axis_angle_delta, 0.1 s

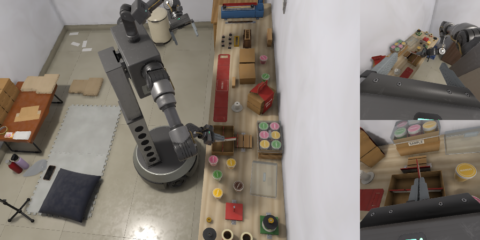R 309 -494 914, 76 -29 -58, -36 -93 0, 1. L 311 -98 1378, -3 -87 -50, -99 10 -11, 110. Camera -107 -1326 2461, 13 57 -81, 91 -39 -13

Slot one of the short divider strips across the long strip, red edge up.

right position: -1.2 0.9 -1.0; rotation: -0.05 -0.02 -1.00 6.9; gripper: 0.0
left position: 0.0 0.0 0.0
